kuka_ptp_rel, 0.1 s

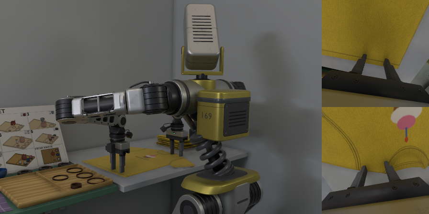R joints 63 53 -78 107 72 -85 -42, 413 -229 21, 0 0 -100, 100 9 0, 50. L joints 79 44 -100 114 75 -77 -12, 376 152 20, 0 0 -100, -100 -10 0, 50. Torso joints 372. Base. Camera -767 875 432, 76 -64 -11, -64 -77 1

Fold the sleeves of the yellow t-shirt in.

R: PTP_REL {A1 -0.10, A2 -0.05, A3 -0.05, A4 -0.11, A5 -0.10, A6 0.12, A7 -0.03}
L: PTP_REL {A1 -0.14, A2 -0.04, A3 -0.06, A4 -0.09, A5 -0.15, A6 0.11, A7 0.00}
